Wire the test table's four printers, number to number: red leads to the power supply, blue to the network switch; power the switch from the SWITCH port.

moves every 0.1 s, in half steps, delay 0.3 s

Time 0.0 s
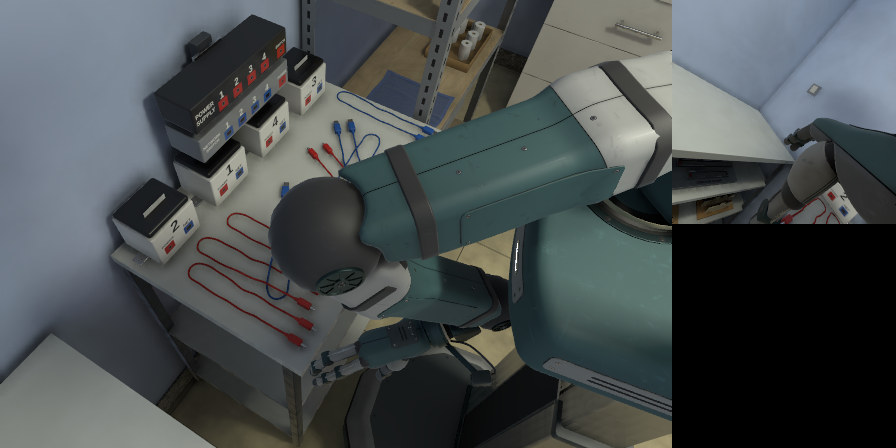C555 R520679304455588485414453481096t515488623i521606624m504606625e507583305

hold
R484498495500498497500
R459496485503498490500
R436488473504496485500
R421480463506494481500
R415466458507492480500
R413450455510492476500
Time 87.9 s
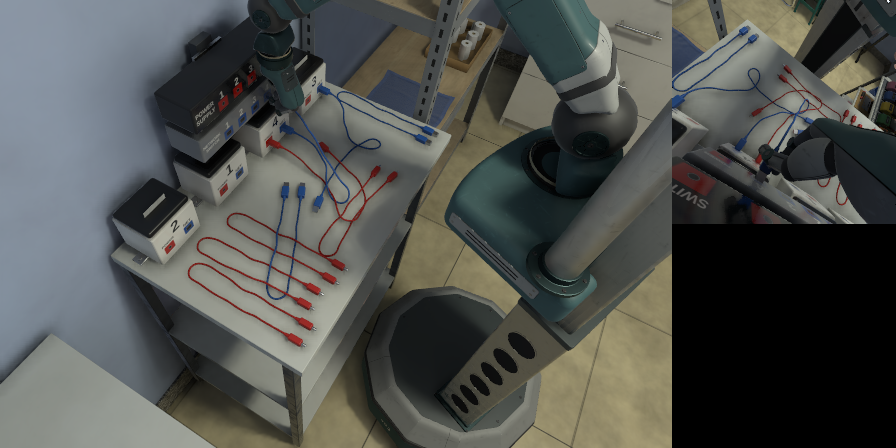C555 R480667440453580537563559451000t550552614i521544619m505540564e553559405

R485504511
R485504511
R484504509
R484506509
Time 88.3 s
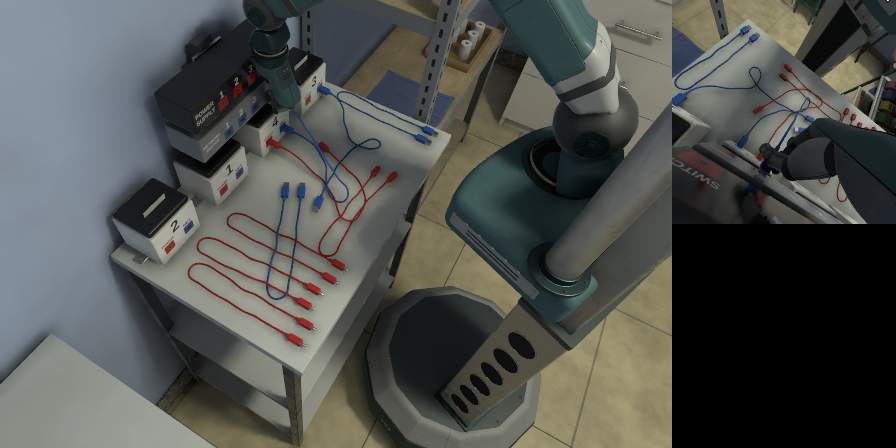C555 R478667441454581537563559450000t550553614i521545620m505540564e551560406

R483508510
R485506511
R485504511
hold
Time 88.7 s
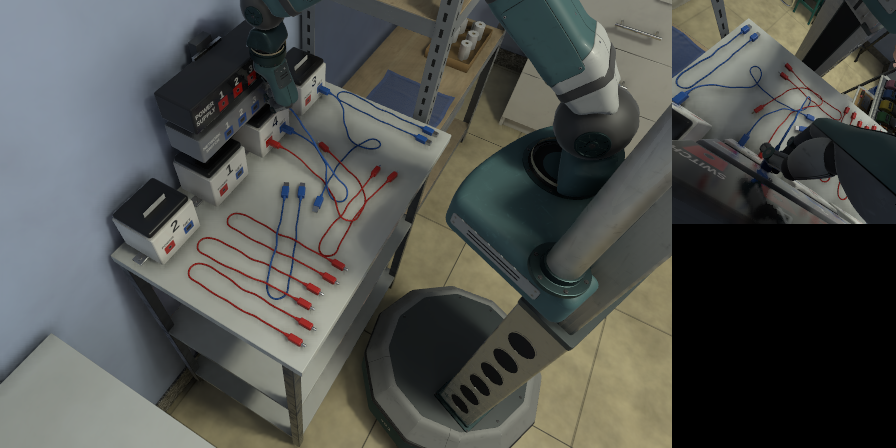C555 R477667441454581537563559450000t550554613i521545620m505540564e550562406

R489506508
R495504504
R500502500
R502502499
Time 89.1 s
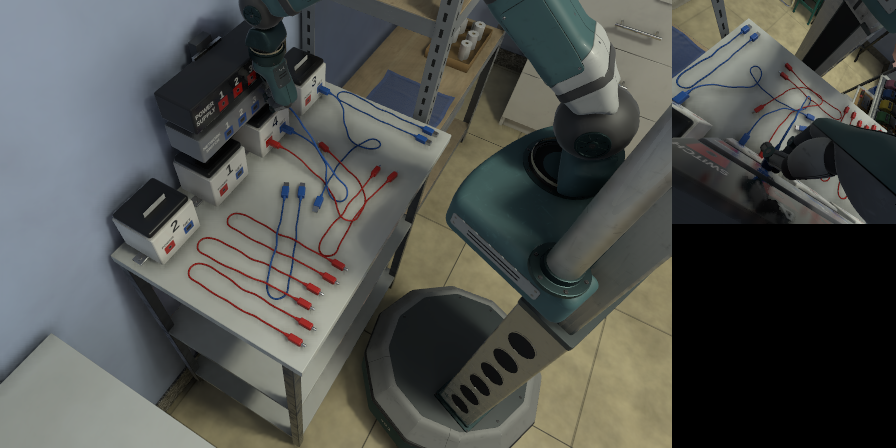C555 R477667441454581537563559450000t550555612i521546620m505540564e550562406

hold
R500500500
hold
hold
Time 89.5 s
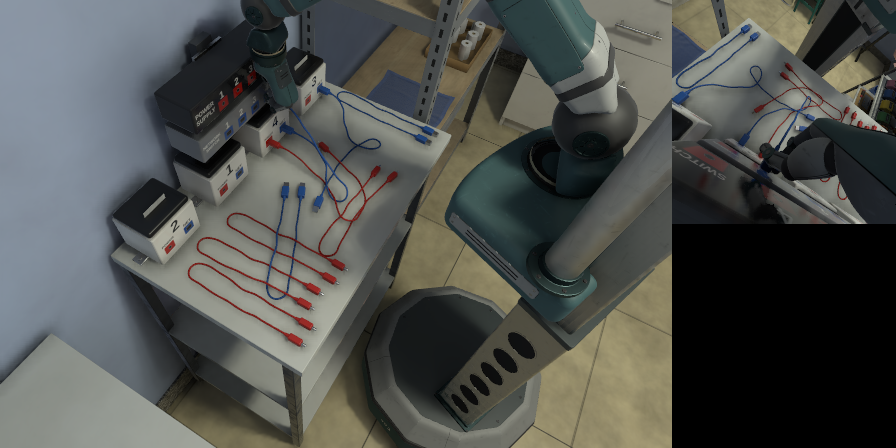C555 R477667441453580537563560450000t550553613i521545620m505540564e551561406

Rt511481504i499501500
Rt511473505i499502500
Rt506474506
Rt509497498
Rt508511493i500499500
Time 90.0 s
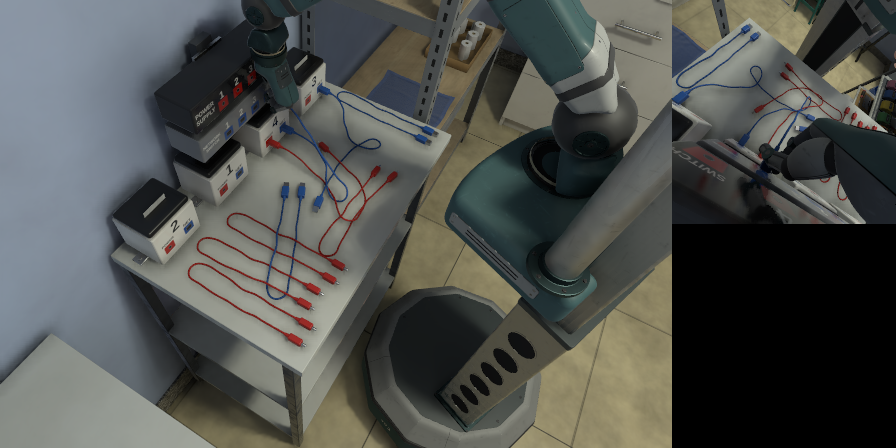C555 R477667441453580537563560451000t550553614i521544620m505540564e551561406

Rt508514491
Rt508512492
Rt506506495
Rt503503497
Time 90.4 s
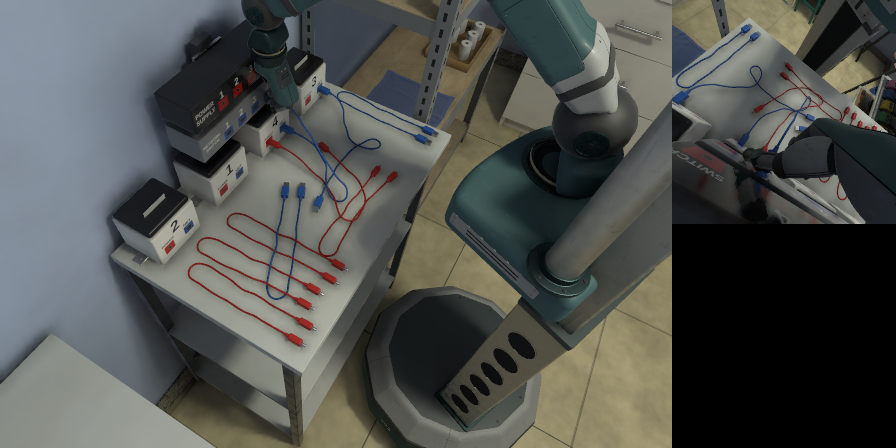C555 R477667441453580537563560451000t564536616i520546620m505540564e551561406

hold
hold
R502498499
R506494495t500500501
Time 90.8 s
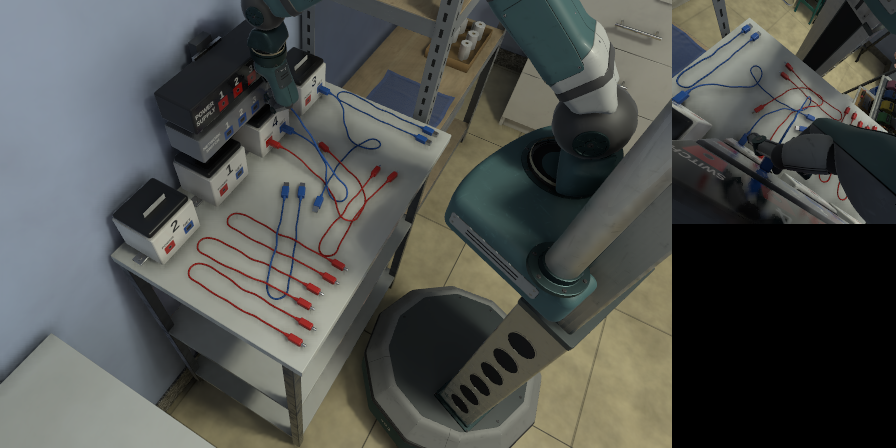C555 R477667441453580537563560451000t572549607i520545620m505540564e551561406

R518484487500498500500
R533476478
R557474466500500500500
R580480457500502500500
R598488451500504500500
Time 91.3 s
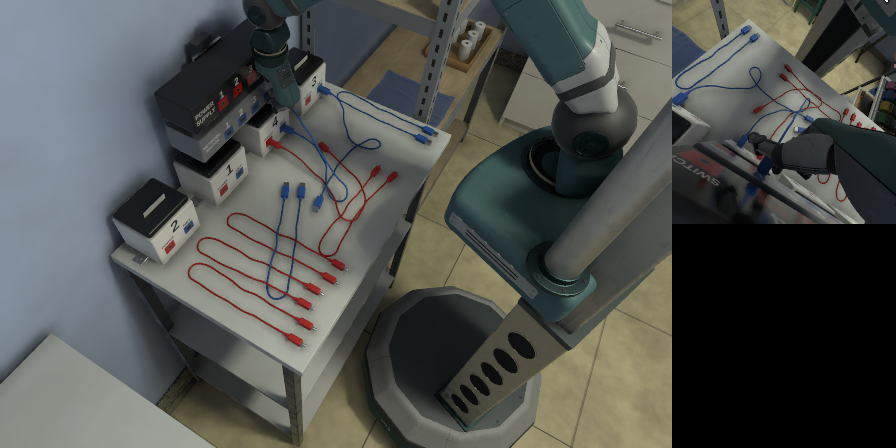C555 R479666440453580537564560451000t572549608i520545620m505540564e553559405

R603498452500506500500
R595512460499508498500
R578530475499510498500
R546558501499514498500
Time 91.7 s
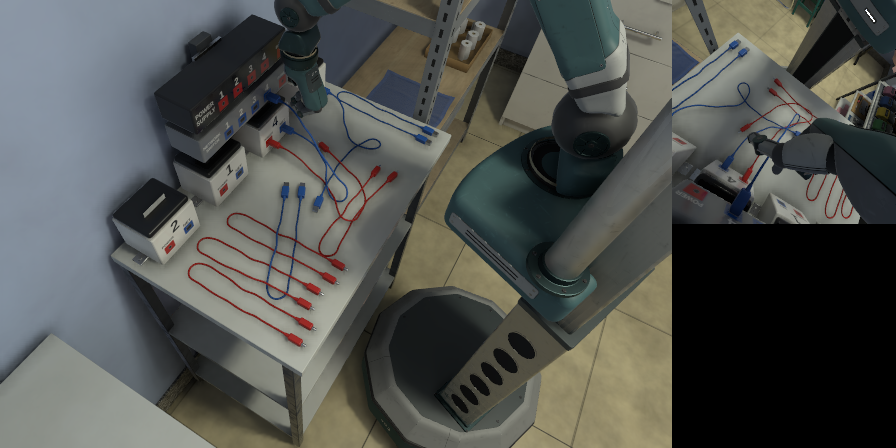C555 R494661432453580537563560451000t572549608i520545620m505540564e564548400

R517584527500516500500
R496602542500518500500
R490606547500518500500
R491596539500514500500
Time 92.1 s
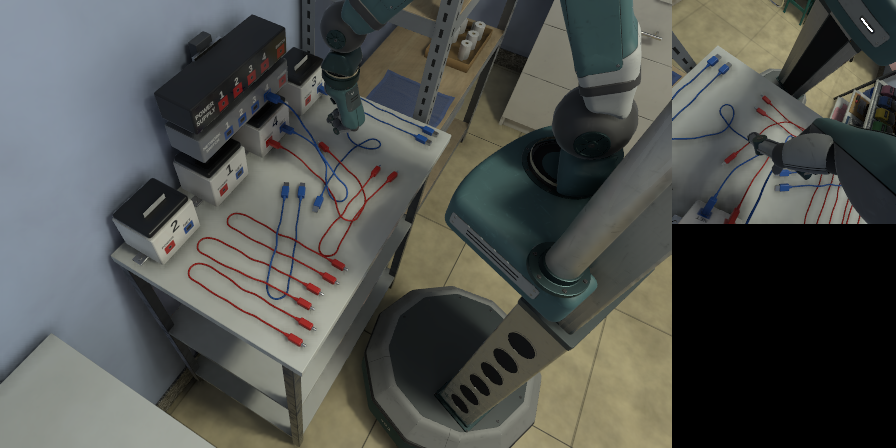C555 R510667427456580541559560446000t572549608i520545620m505540564e571544398

R493582528500510500500
R496560515
R498540507
R500522503
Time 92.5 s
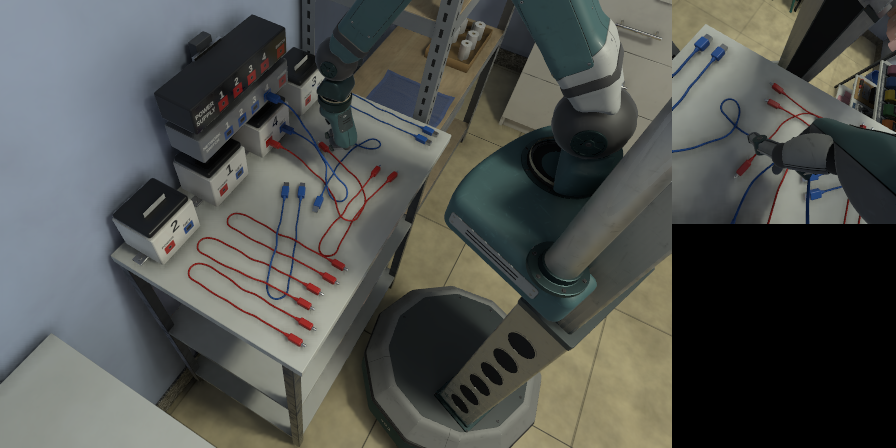C555 R509686435460580545553560440000t572549608i520545620m505540564e557556407

R500510500
hold
R500500500500502500500
hold
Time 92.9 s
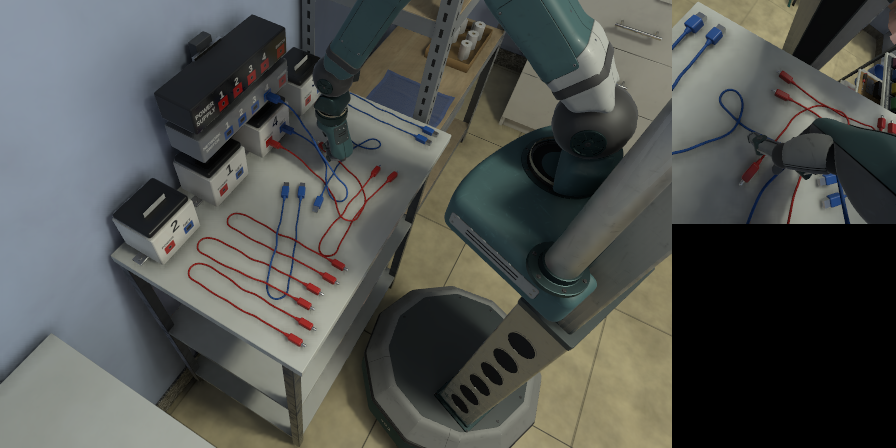C555 R508698438462580546551560438000t572549608i520545620m505540564e551563411

hold
Rt492504502
Rt488505502
hold
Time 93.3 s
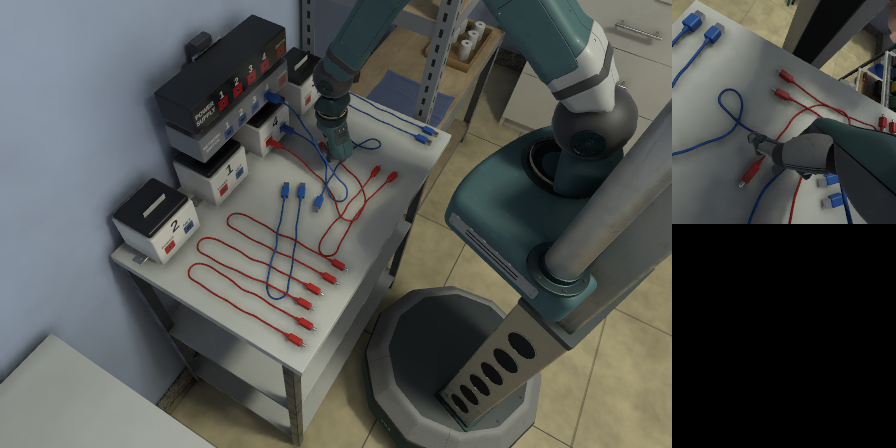C555 R508698438462580547550560438000t572549608i520545620m505540564e551563411

hold
hold
hold
hold
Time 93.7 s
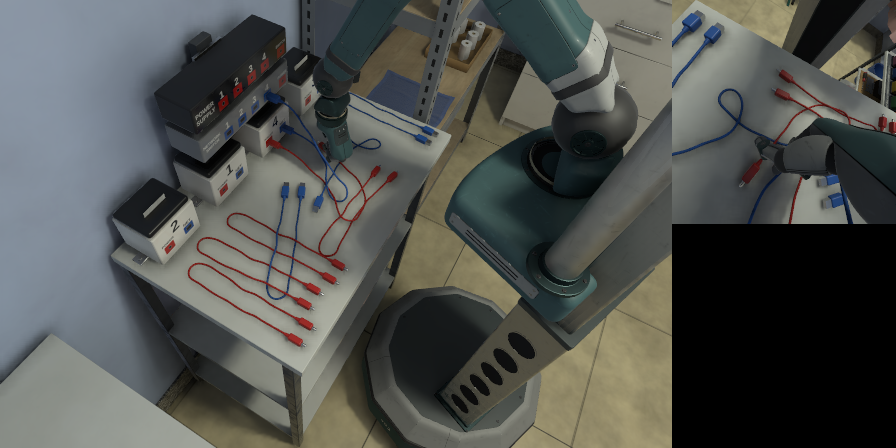C555 R508698438462580547550560438000t561554610i520545620m505540564e551563411

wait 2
R495504506
R486510515
R477520526500502500500
R474524532500504500500
R482528523
R491526511
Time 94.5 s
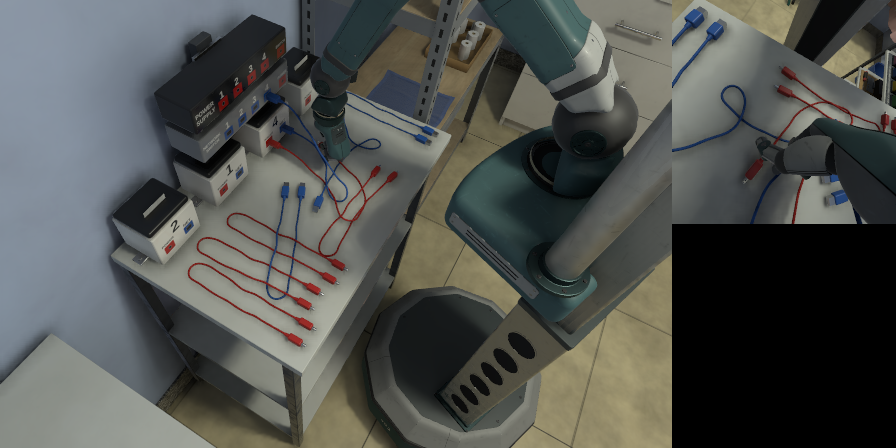C555 R506700440462580547550560438000t560554610i520545620m505540564e550564412

R497518502
R498508501
hold
hold
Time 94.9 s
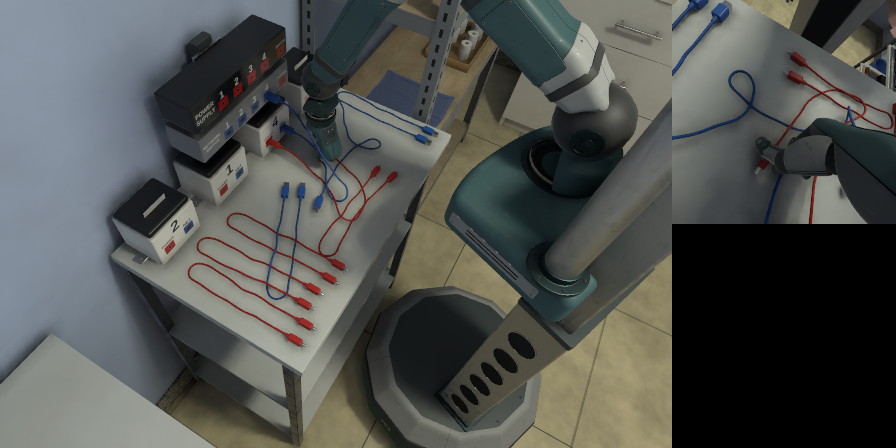C555 R503705444463580547549560437000t560554610i520545620m505540564e546570415

hold
Rt484507501
hold
Rt484506501
Rt485505500
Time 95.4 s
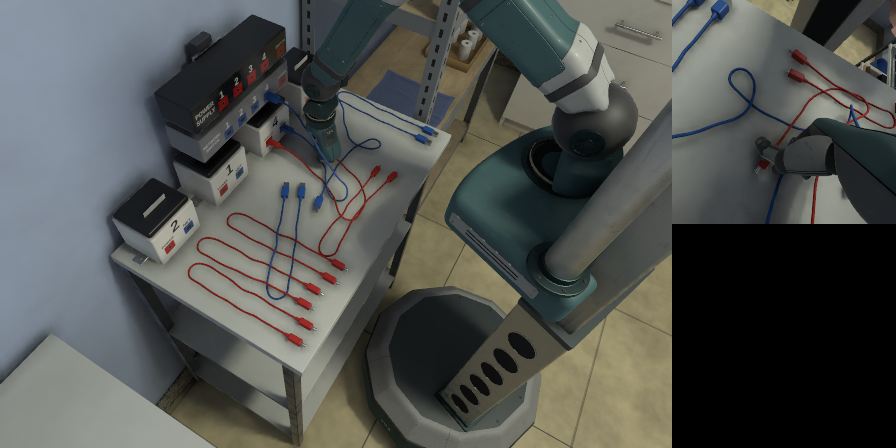C555 R503706444463580547549560437000t560554610i520545620m505540564e546571415

Rt485505500i501500500
Rt485504501
Rt486503501i501498499
Rt489502502i500498499
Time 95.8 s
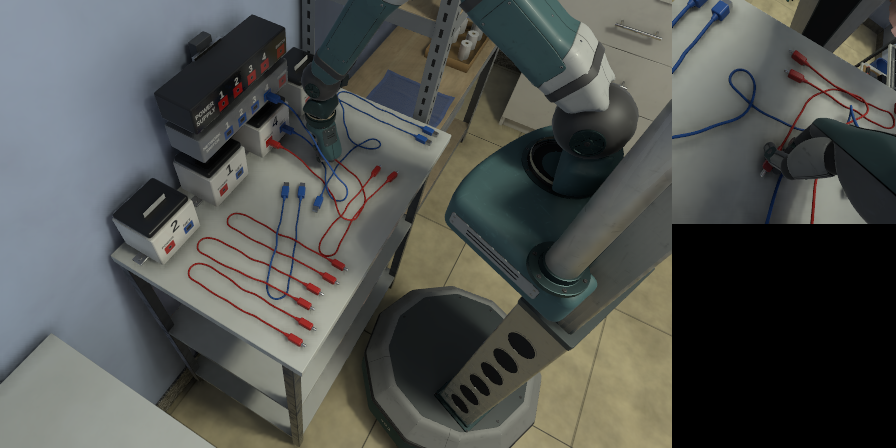C555 R503705444463580547549560437000t546558612i520546620m505540564e546571415

Rt489500502
Rt489499503
hold
hold
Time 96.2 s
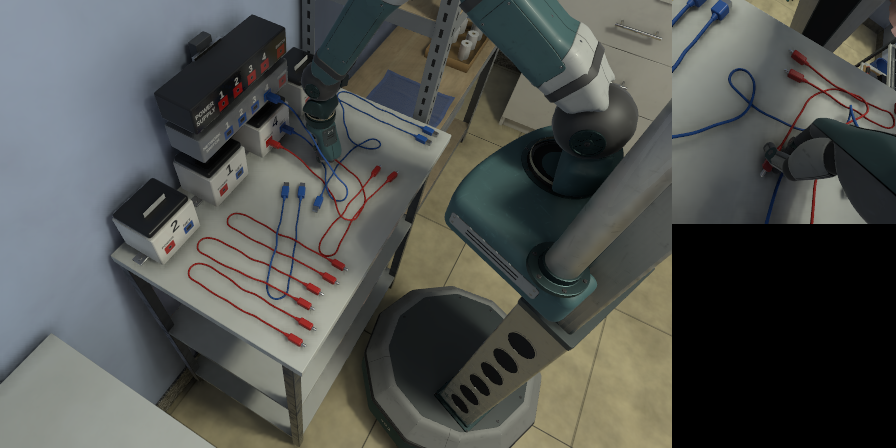C555 R503706444463580547549560437000t546557612i520546620m505540564e546571415

R498494501
R498486507500504500500
R490476524501512502500
R488472541501524502500
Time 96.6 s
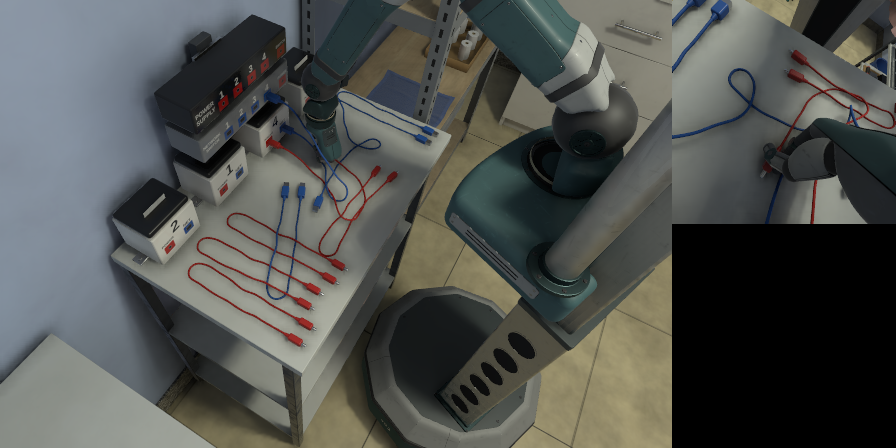C555 R503706444463580547549560437000t546556612i520545620m505540564e546571415

R501476546500542500500
R523482542500562500500
R548484532500578500500
R564486523500588500500
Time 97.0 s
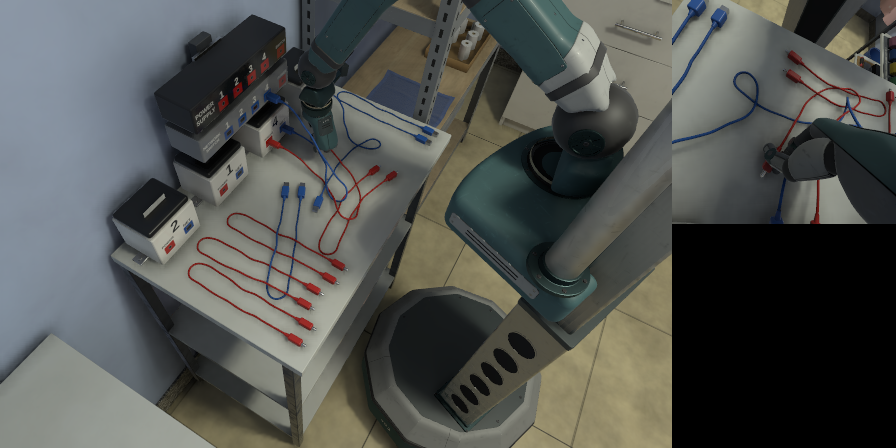C555 R501701450469580552541560432000t546556612i520545620m505540564e548570416

R570492511500592500500
R568498502500594500500
R571502495500594500500
R574502493500596500500
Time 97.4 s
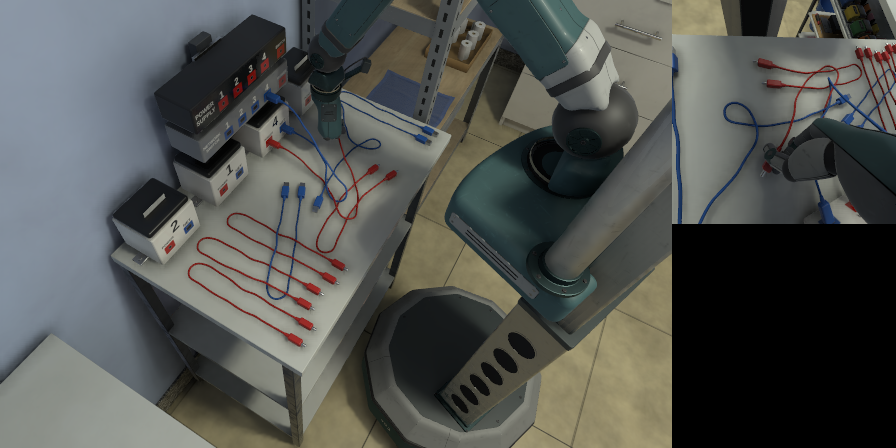C555 R513698457502580560498560420000t546556612i520545620m505540564e552568420

R579508492499598498500
R579516489499594498500
R578522488500582500500
R572524490500564500500
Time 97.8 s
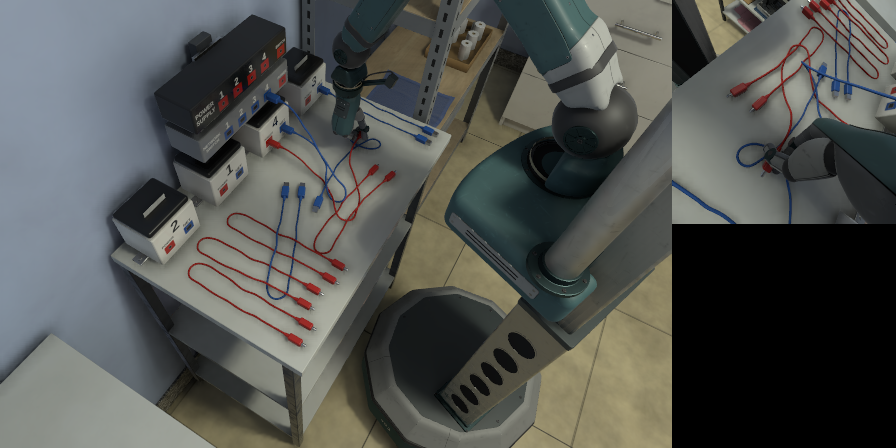C555 R529698456539580546448560439000t546556612i520545620m505540564e557564423

R551522492500538500500
R529520496500516500500
R512514499
R503508500500502500500
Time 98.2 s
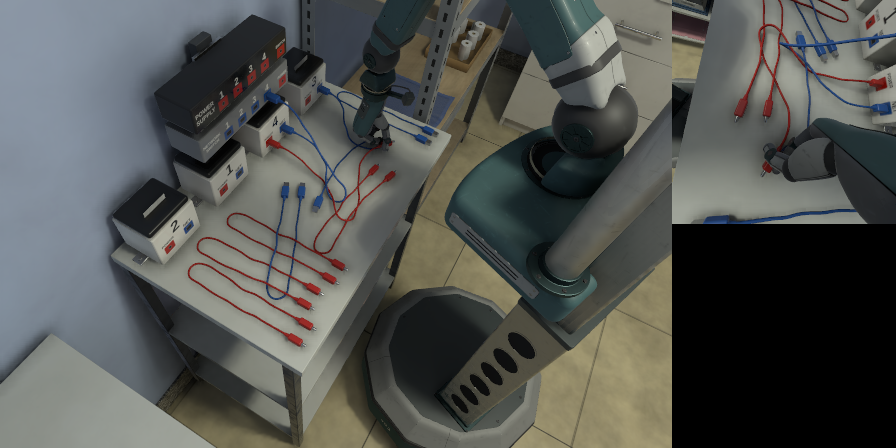C555 R546703453557580519424560474000t546556612i520545620m505540564e562563428

hold
R500500500
hold
hold
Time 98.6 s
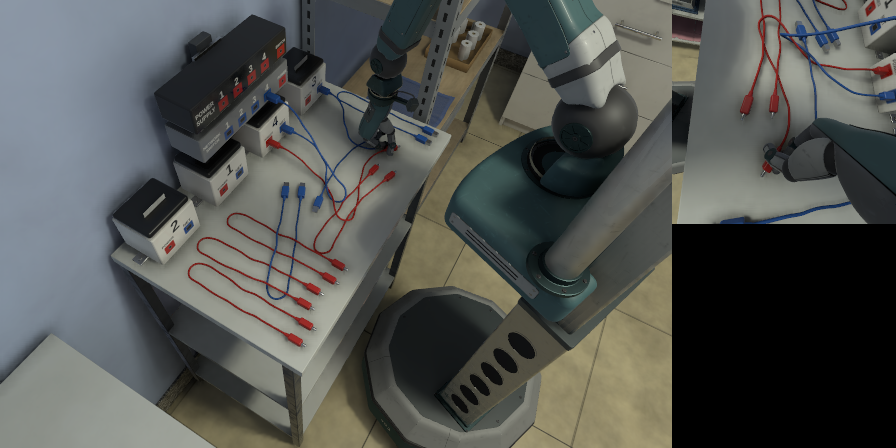C555 R548705453558580517423560478000t546556612i520545620m505540564e563565430

Rt510482506
Rt510475507
Rt506475507
Rt504494501
Rt501512497i500501500
Rt500515496
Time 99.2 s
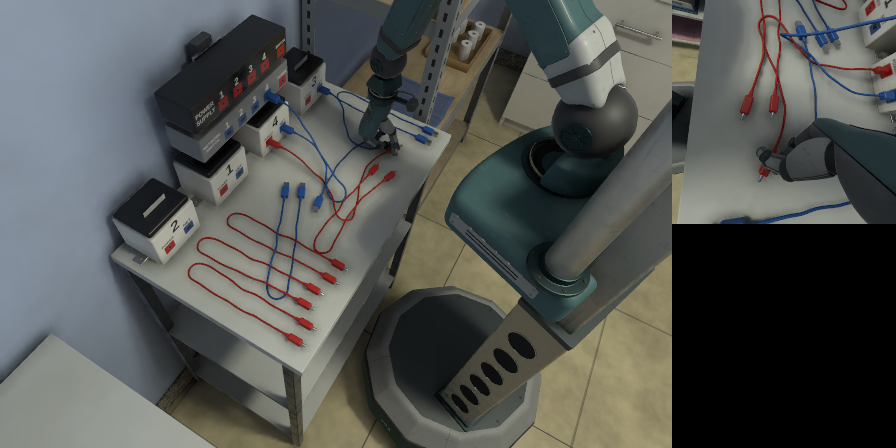C555 R548705453558580517423560478000t550548616i520545619m505540564e563565430

Rt500513496
Rt500510496
Rt500507496
hold
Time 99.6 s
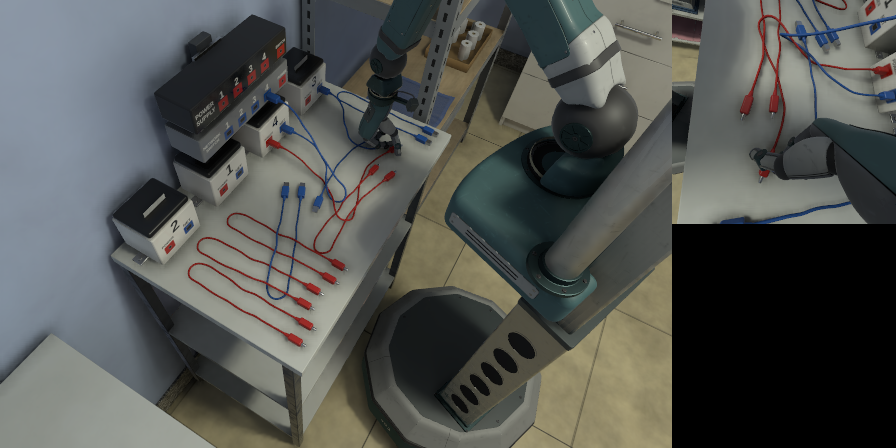C555 R548705453558580517423560478000t556543617i520545619m505540564e563565430

Rt499501499
hold
Rt504501498
R501498502
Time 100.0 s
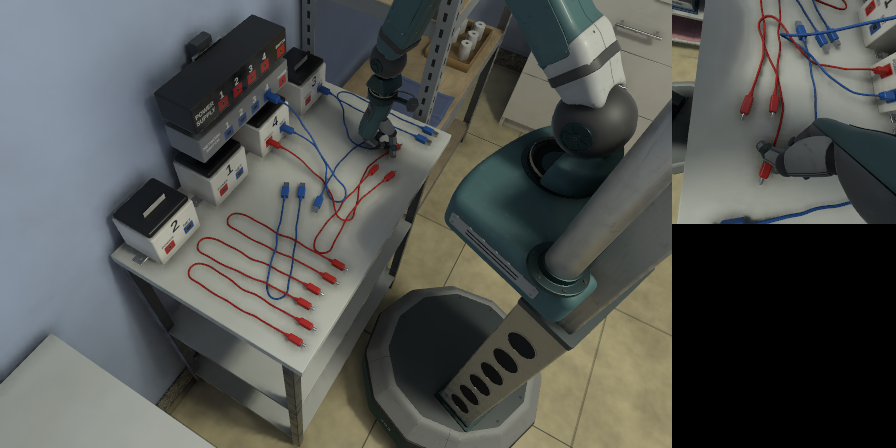C555 R548705453558580517423560478000t556553612i520545619m505540564e563565430

R500492503
R498480501500502500500
R498468497500508500500
R493458483500524500500
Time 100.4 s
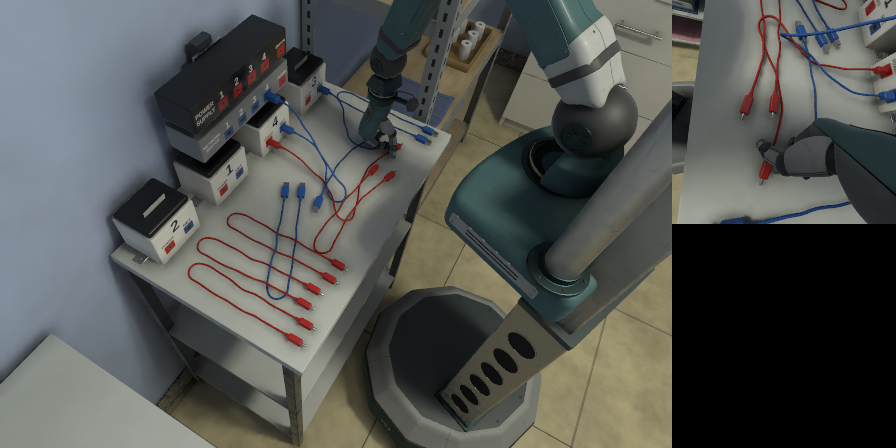C555 R548705453558580517423560478000t558554611i520545619m505540564e563565430

R488452469500542500500
R483450456500560500500
R479450448500574500500
R478452442500580500500
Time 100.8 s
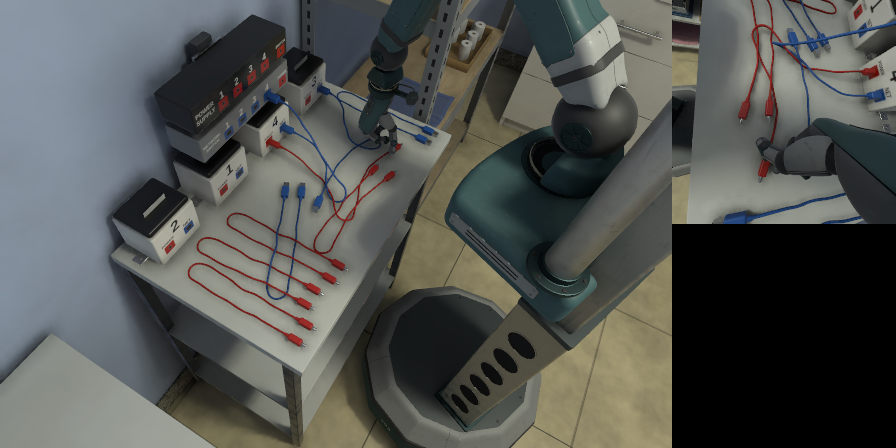C555 R547699451559580513422560484000t559554610i520545619m505540564e565560427

R475456442499582498500
R472468444499582498500
R466478446500582500500
R462486448500582500500
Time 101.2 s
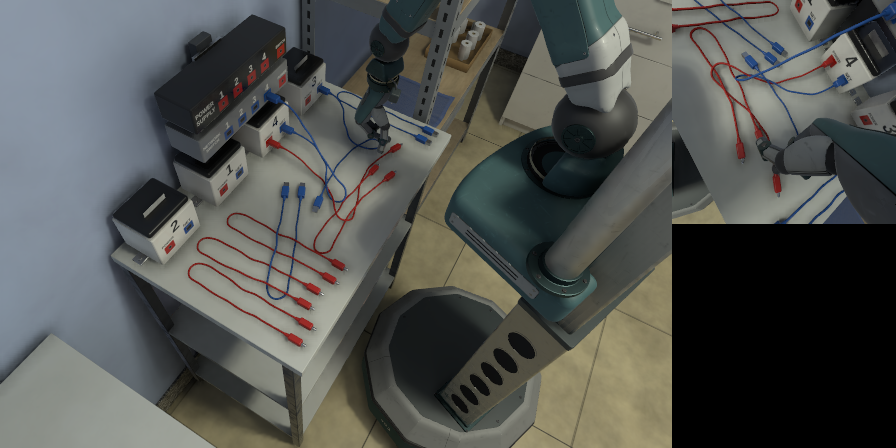C555 R543689440557580484423560522000t559554610i520545619m505540564e569552418

R458492449500580500500
R457494447500578500500
R455494449500576500500
R454496447500576500500
